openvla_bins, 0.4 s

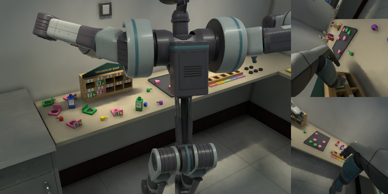R 589 -241 1611, -2 87 49, -40 -45 80, 119, tips 21 -14 152, 30 130 154, 6 130 155. L -85 -134 1820, -22 57 79, -89 20 -40, 29, tips 20 -22 153, 22 -90 155, 9 -54 92. Camera 897, 2 -87 -49

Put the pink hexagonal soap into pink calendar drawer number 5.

128 128 128 128 128 128 255 128 128 128 128 128 128 128 128 128 170 128 127 112 128 120 65 130 127 128 128 127 128 128 128 128
